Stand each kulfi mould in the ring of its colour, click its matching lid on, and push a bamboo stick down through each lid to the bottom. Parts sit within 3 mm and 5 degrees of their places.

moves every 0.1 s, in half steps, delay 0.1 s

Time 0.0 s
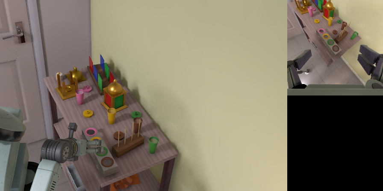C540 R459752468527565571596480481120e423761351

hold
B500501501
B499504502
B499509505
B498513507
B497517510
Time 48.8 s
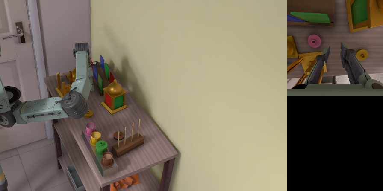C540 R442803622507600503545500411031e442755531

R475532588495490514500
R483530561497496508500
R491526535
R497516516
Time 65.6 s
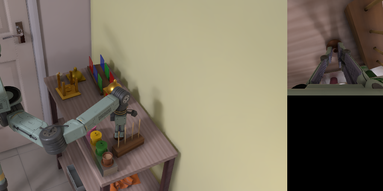C540 R489817547500600500520500402014e424767485

R500492500
R500476500500500498500
R500452500500502498500
R496428494500506494500
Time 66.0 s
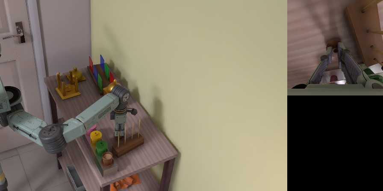C540 R489812547501600500519500402014e423765485

R493408489503510488500
R485404481503514486500
R478404470501518486500
R471410458501522486500
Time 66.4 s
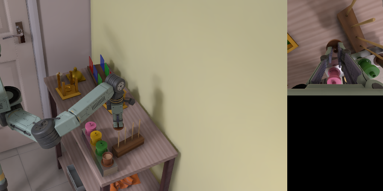C540 R486791543511599501509500400014e416755482

R464422445501522486500e445482464
R459440429501520492500e445498460
R462460417500520500500e445498464
R471476407500520506500e452498470
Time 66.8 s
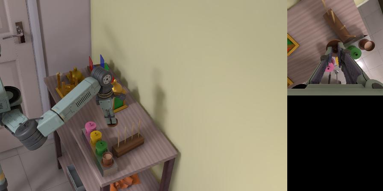C540 R478777528518598500493501400014e403752474

R482492400501520512500
R496508395501522516500
R510524400503520516500
R515540415503516514500
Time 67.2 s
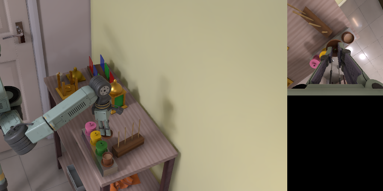C540 R476778506508600499478501403014e397754470

R513558433501512514500
R509562459499508510500
R505550482500504504500e494510494
R502530494
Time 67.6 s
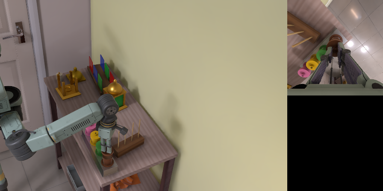C540 R478790496500600500471500404014e397758468

R500512498
hold
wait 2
R500508502
R500516502
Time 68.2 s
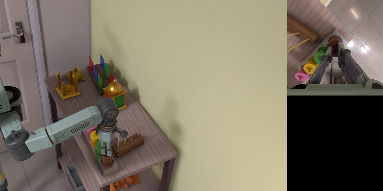C540 R478792496500600500471500404014e397759468

R500518500
R500518500
R500520500
R500520500
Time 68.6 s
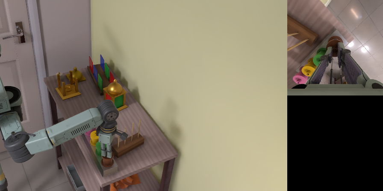C540 R478796496500600500471500404014e397761467

R500522500
R500528500
hold
R500526498
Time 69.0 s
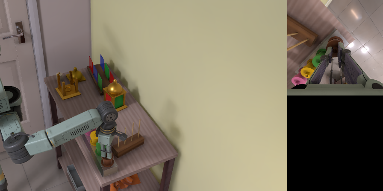C540 R478797496501600500471500404014e396761467

hold
hold
R500520500500500502517
R500514500
R500506498
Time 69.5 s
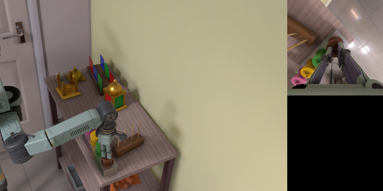C540 R478797496501600500471500404015e396761467

R500500498
R502488500
R502470500
R502444502498500494500
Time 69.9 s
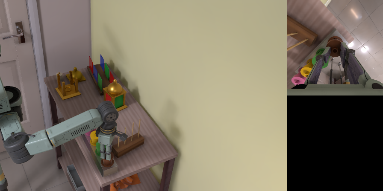C540 R478795496500600500471500404030e397759468

R504424506497500488500
R509414517494500477500
R518414529490500469500e495478508
R528432552489500467500e511494509
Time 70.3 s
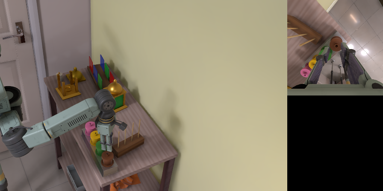C540 R480778499513599496471500404031e395752470

R539460569491498467500e519496512
R542490575492498469500
R539512571494500473500
R526526548495500484500
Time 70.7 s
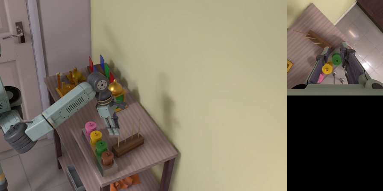C540 R488771513536593490472500404031e399751472

R512530525
R503518508500500498500
R500506500
hold
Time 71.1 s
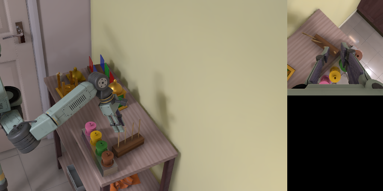C540 R490776518541591488472500404031e400753472

hold
R498510502506498500485
R496522504508498501500
R498538502506500500500
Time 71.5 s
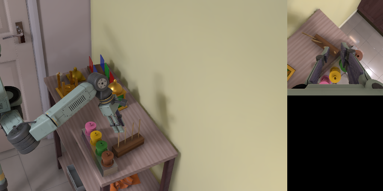C540 R490777518540591491473502404030e399755471

R500550500
R500554500
R500548500
R500536500
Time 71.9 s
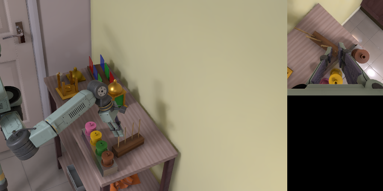C540 R490788519540591492472504404016e399760468

R500524500
R500512500
hold
hold
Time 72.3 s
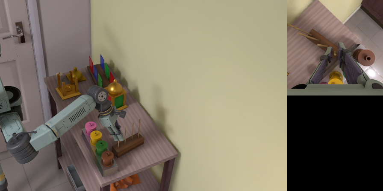C540 R490792519540591492472504404016e399762468

hold
R500500500500500500484
hold
hold
hold
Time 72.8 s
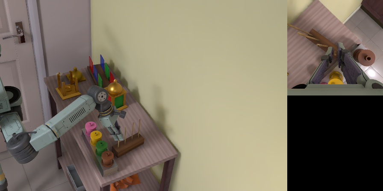C540 R490792519540591492472504404005e399762468

hold
hold
R500492500
R500478498
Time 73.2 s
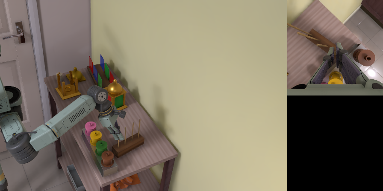C540 R490792519540591492472504404004e399761468

R500456498
R500432498
R493418485
R485416467498500500500
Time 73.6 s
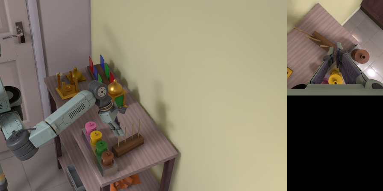C540 R490780518540591492472504404004e398755470

R474428446496502500500
R469440435496502500500
R465452431496502500500
R465466433496500500500e465506483
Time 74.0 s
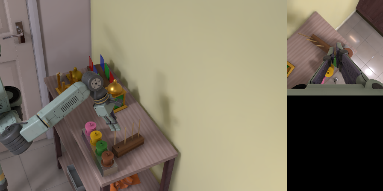C540 R484765506541591490472502404004e390751468

R474486446496500500500e479520482
R485508467e487522485
R493516485
R498510496
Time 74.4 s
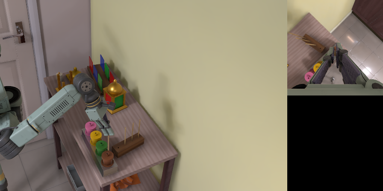C540 R479764496541590488471500404004e386755465

hold
hold
R500508500500500502500
R500516502
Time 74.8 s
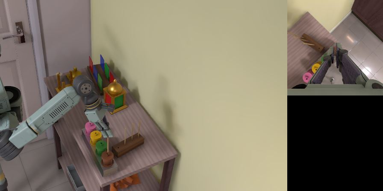C540 R479765496540591488471500404004e386755465

R500520502500500502500
R500520500
R500526500
R500534500
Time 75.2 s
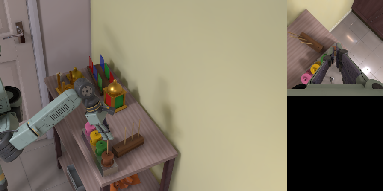C540 R479769496540591488471500404004e386757464

R500548500
R502562500
R502568500
R502568500
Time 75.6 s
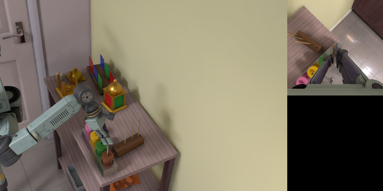C540 R479779496540591488471500404004e384762461

R502562498
R500554500
R500546500
R500534500
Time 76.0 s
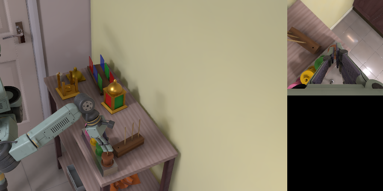C540 R479789496540591488471500404004e383768460

R500524500
hold
hold
hold
R502506500500500502517
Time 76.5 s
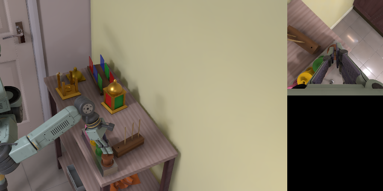C540 R478791496540591488471500404004e383769459

R502504500
R502500500
R500492500
R500482500
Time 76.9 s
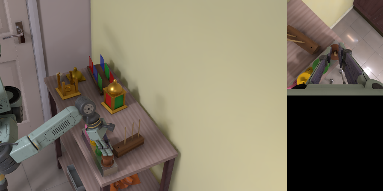C540 R479791496539591488471499404023e383768459

R500466500
R500442500
R504422506
R521428534500498500500
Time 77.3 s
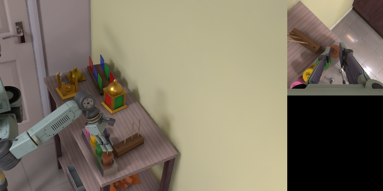C540 R479779496539591488471499404023e385762462

R541446563500496500500
R554468584500494500500
R557486589500494498500
R557500589500494498500
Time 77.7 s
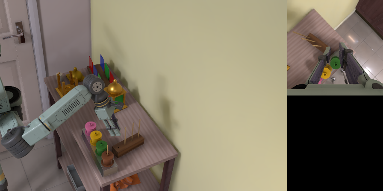C540 R489771513540591490475500403023e399754471

R552512580500494498500
R536522555
R518528527500498498500
R507520511
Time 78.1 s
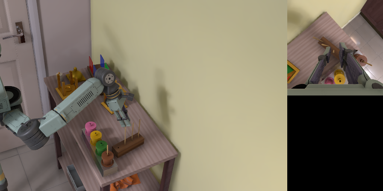C540 R498775525540591490478499403023e408753477

hold
hold
hold
hold
hold
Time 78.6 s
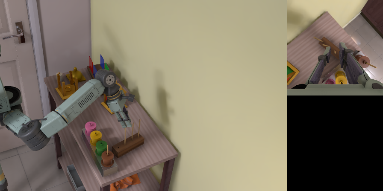C540 R498776526541591491478500402023e409754477

R498510500502500496493
R496522500503500492500
R496538500e493530481
R498548500500500498500
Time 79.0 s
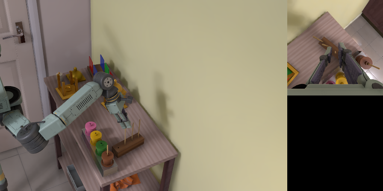C540 R497780526544589492478502402016e407757474

R500552500
R500548500
R500536500
R500526498
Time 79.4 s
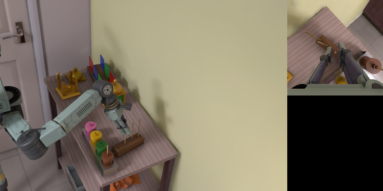C540 R497790526544589492478502402016e407762472

R500514500
hold
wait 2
R500500500500500500484
hold
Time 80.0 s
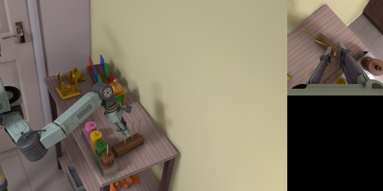C540 R497792526544589492478502402016e407763472

hold
hold
hold
hold
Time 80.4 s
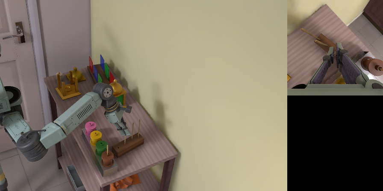C540 R497792526544589492478502402004e407763472

R498492500
R498476500
R498454498
R498430500
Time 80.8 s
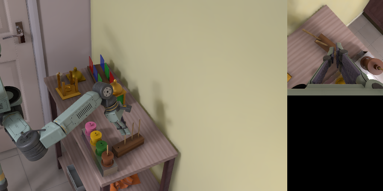C540 R497789526544589492478502402004e407761473

R485420493
R460418479500498502500
R439426463
R425438456500498504500
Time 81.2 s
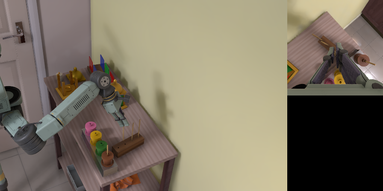C540 R491772523544590492479502402004e401753472

R421454456498498506500
R423466456
R437484463500500504500
R460508477
